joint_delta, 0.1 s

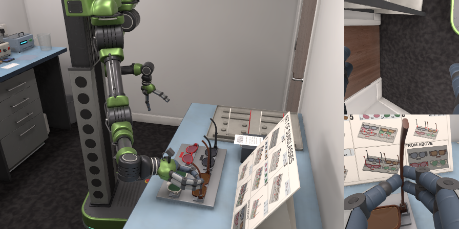R joints 73 33 62 81 -93 7, 480 -786 993, 92 -35 -16, -35 -94 6, 0, tips 0 -7 144, 12 8 146, -12 7 147. L joints -3 -47 142 0 -103 -12, 233 193 821, 51 -17 -84, -82 20 -54, 126, tips 0 75 145, 12 -74 147, -12 -74 147. Torso joints 595. Base. Camera 461 -1624 1652, -7 89 -44, 100 7 -2

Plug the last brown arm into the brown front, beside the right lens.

R499500493496500502500t500524486i500479489m500478488 L495501502500497505500 B500500500
